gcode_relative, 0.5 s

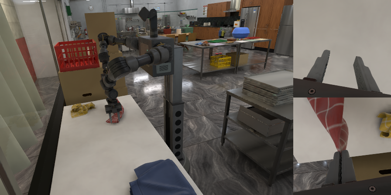R 428 -311 1026, 2 -21 -98, 99 12 -1, 2. L 455 241 942, 0 0 -100, -100 -3 0, 45. Base. Camera 553 1417 1604, -26 -88 -40, -95 30 -5

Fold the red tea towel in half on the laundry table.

T1 G91 G1 X0.0 Y0.0 Z0.0 A0.0 B0.0 C0.0 S0.1
